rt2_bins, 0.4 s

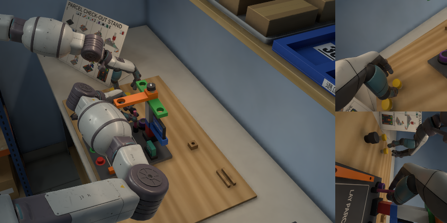R 653 313 110, 62 -42 -66, 58 81 3, 0, tips 22 44 153, 24 71 155, 9 56 79. L 703 526 85, 4 -1 -100, -100 1 -4, 49, tips 22 -23 153, 30 -93 155, 6 -93 154. Base. Camera 268 -699 1057, 35 67 -65, 90 -44 3

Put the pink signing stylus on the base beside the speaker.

0 128 128 120 128 128 128 255 128 128 128 128 128 128 128 128 128 128 128 128 128 128 128 150 128 128 128 128 128 128 128 128 128 128 128 128
